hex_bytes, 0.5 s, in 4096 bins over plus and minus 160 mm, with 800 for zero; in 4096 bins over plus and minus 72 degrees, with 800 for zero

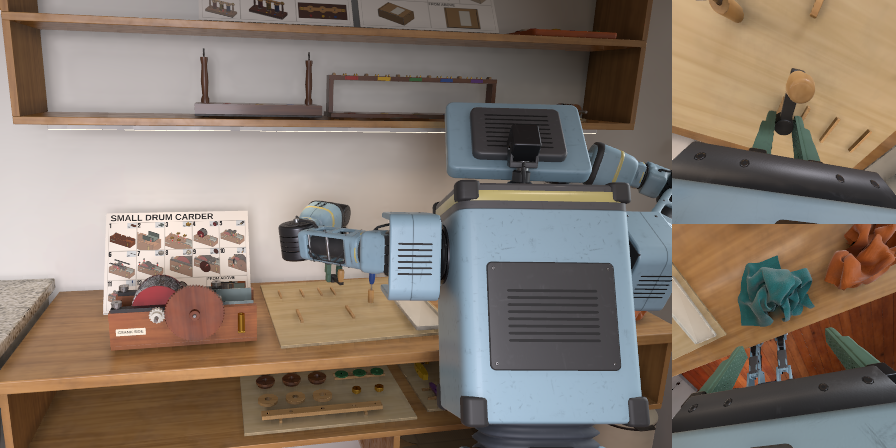R 600 375 1505, 0 100 0, 100 0 3, 110. L 5 589 1699, -3 100 7, -92 0 -39, 23. Base. Camera 654, 1 24 97, 100 -2 0

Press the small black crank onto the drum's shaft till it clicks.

800800800800800800000800800800800800800FFF7879258BC
